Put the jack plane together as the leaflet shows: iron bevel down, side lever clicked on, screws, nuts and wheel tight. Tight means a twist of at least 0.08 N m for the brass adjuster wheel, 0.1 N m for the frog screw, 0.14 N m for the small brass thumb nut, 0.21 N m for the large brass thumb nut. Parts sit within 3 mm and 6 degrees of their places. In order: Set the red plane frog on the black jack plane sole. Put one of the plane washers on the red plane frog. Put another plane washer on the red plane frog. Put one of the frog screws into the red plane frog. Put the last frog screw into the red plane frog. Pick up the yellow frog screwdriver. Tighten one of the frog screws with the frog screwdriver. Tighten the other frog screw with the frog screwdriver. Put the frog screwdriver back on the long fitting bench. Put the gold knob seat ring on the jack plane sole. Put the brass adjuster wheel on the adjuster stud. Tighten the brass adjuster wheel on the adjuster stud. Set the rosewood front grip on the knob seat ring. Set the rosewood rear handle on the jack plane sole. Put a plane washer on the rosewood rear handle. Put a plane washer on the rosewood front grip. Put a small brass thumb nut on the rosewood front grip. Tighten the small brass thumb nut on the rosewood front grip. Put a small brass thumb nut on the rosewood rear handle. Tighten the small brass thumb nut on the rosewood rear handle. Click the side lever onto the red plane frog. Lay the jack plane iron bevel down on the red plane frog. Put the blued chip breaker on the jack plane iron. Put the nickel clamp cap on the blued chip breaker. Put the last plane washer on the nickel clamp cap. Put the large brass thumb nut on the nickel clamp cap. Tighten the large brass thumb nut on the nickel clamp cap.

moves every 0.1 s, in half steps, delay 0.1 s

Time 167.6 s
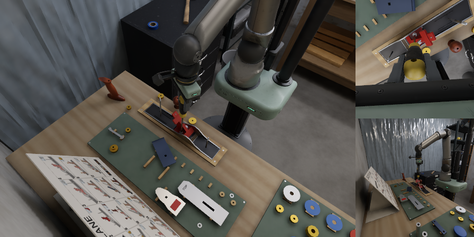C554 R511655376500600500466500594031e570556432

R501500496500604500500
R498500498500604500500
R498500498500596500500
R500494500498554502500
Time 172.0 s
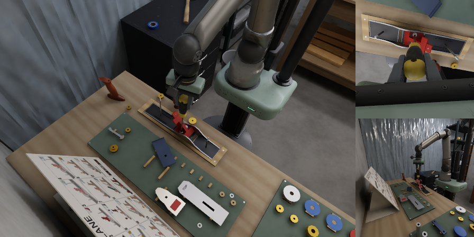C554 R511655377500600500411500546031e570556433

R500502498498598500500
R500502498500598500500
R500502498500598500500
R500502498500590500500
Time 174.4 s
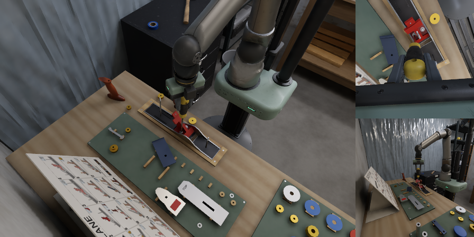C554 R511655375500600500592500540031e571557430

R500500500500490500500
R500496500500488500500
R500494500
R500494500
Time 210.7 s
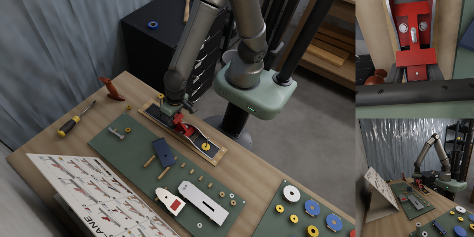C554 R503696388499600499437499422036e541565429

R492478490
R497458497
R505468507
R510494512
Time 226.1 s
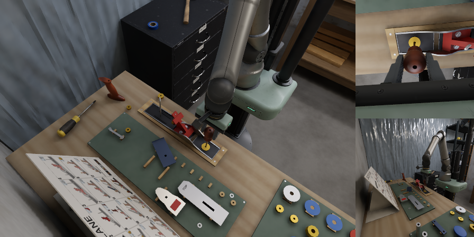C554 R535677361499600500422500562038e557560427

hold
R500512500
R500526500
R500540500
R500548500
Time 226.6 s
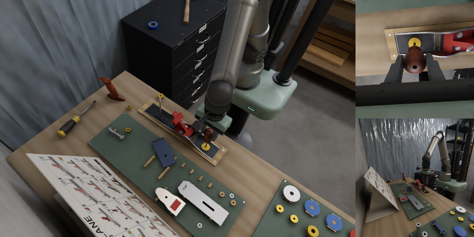C554 R535680361500600500422500562038e555561426

R500550500
R500548500
R500534500
R500520500
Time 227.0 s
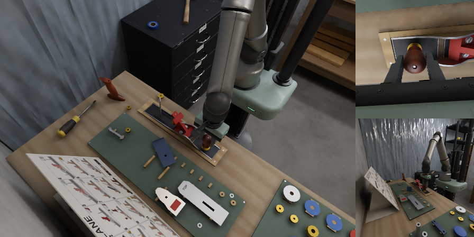C554 R535691361500600500422500562038e549564420

hold
hold
hold
R500500500500500500514
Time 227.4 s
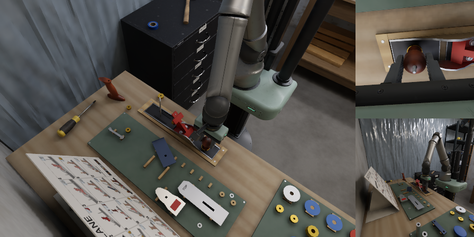C554 R535693361499600500422500562038e548565419

R500500500500500500511
hold
hold
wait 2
R500476500
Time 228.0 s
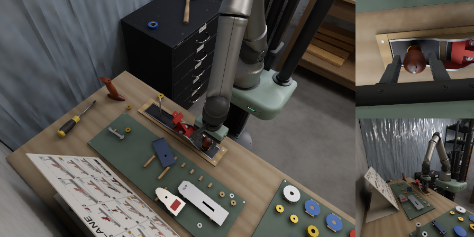C554 R535693361499600500422500562049e548565418

R500448500
R500424500
R495412503500500500494
R474416517500508500500
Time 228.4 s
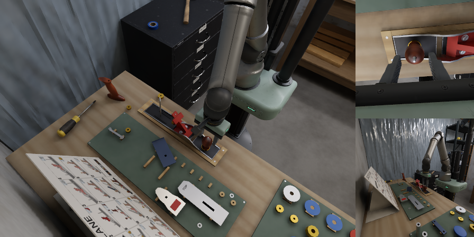C554 R534683361499600500422500562049e554562424

R448430534502516498500
R425458545502524498500
R415482551500530500500
R410494556500532500500
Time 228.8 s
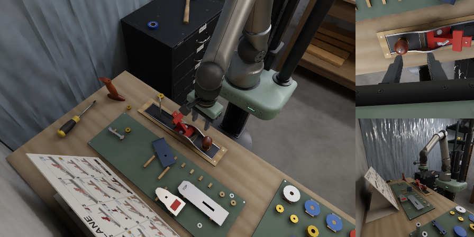C554 R524668368500600500429500571043e561558433

R410498556500532500500
R408500556500530500500
R408498556500530500500e463508512
R410498556500530500500e460510514
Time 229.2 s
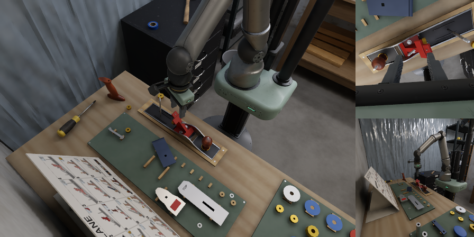C554 R504667380500600500449500586043e557559435

R410498556500530500500e461512510
R411498554502530502500e459514508
R409498554502530502500
R410496556500530500500
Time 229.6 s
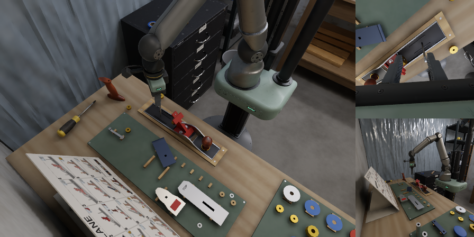C554 R484666393500600500470500595043e547561438

R410496556500530500500
R410498556500530502500
R411498554500532502500
R411498554500532500500
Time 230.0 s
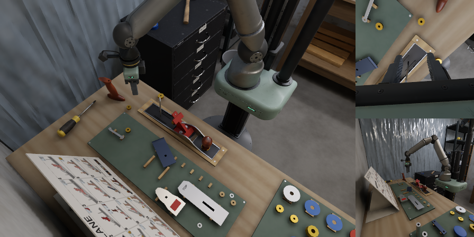C554 R463665406500600500493500600043e537566440

R409498554500530500500
R408498556500530500500
R415504553500528502500e444542514
R434526541500522502500
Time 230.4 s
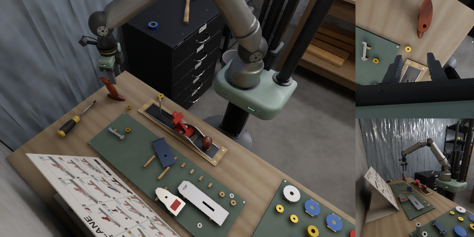C554 R443665418501600500518500598043e524574441

R457544528502514500500
R479540512502506500500
R493526503500502502500
R500512500
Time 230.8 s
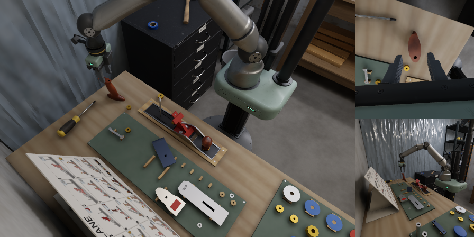C554 R432672425501600500529500596043e515582443

hold
hold
hold
R502520498
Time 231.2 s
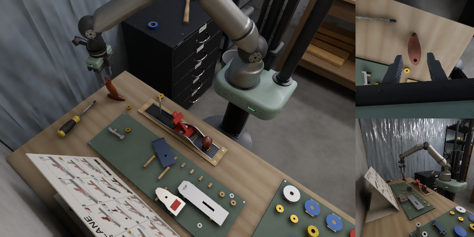C554 R432674425500600500529500596043e515582443

R504538499
R504544499500502500500
R502538498
R500536500
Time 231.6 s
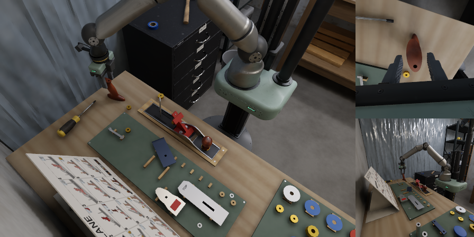C554 R433681425500600500530500595043e514583443

R500534502
R500526500
R500516500
R500508500
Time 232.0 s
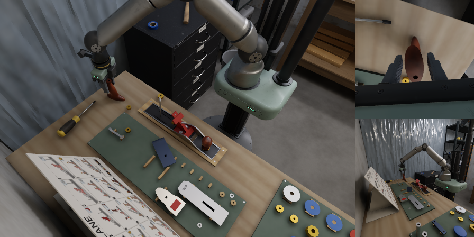C554 R433688424500600500530500595043e511586442

hold
R500500500500500500460
R500500500500500500460
R500500500500500500468
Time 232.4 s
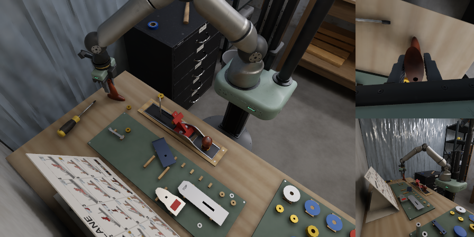C554 R433688425500600500530500595026e511586442

hold
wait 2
R500472500
R504440499
R518420494500502500500
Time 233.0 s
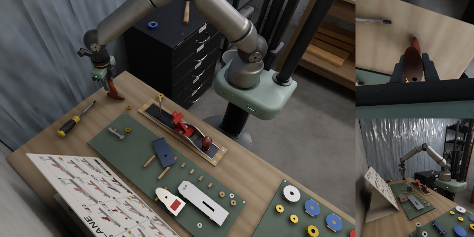C554 R433684425500600500530500595026e512585442

R534420485500506498500
R557432473500510498500
R575448465500514500500e566448496
R584456461500516500500
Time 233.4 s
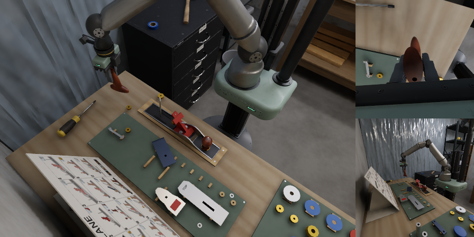C554 R443668420500600500536500593026e522576441

R584458463500518500500
R584458461500518500500
R584458461500516498500
R584460461500516498500
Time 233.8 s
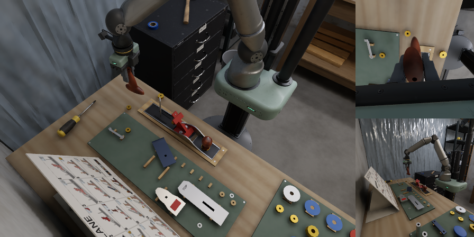C554 R462659411499600500548500588026e539565439

R584460461500516500500
R584458461498516500500
R580466462498516498500
R562498470500512498500
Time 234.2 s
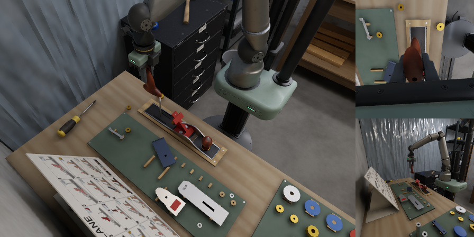C554 R481650403499600500559501581026e556559439

R539526482500506500500
R518532492
R505522497
R500510500
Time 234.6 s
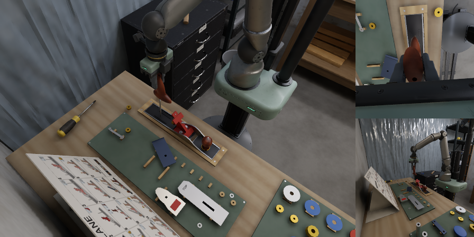C554 R488654399499600500562501579026e561557439

hold
R500500500500502500500
hold
hold
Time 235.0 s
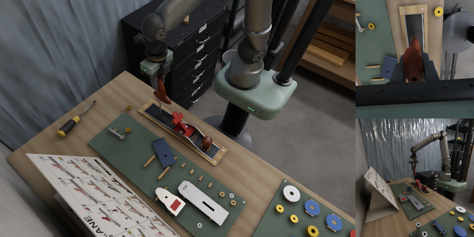C554 R488655399499600500563501578026e560557439

R500502502500502500500
R498508502500504500500
R498512502
R500512502
